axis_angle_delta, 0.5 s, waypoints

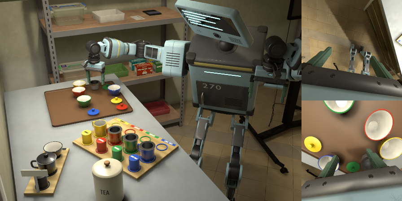R 79 -734 857, 0 0 -100, 0 -100 0, 81. L 391 203 1057, 0 0 -100, 0 -100 0, 110. Base. Camera 1640 151 1654, -84 -29 -46, -33 94 0

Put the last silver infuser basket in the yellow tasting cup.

right position: -7.3 -5.5 -1.3; rotation: -0.02 0.03 -1.00 5.4
left position: 0.0 0.0 0.0
base: 0.0 0.0 0.0
